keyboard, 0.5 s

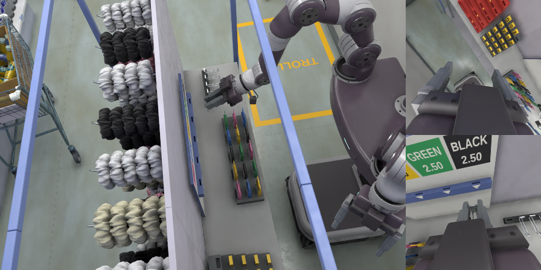R -101 1054 758, -86 50 -10, -12 0 99, 20. L 255 855 219, -24 92 -31, -79 0 62, 94. Base. Camera 1246, -10 86 51, 99 12 0

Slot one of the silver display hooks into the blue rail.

R> d5 r28 s115 x8
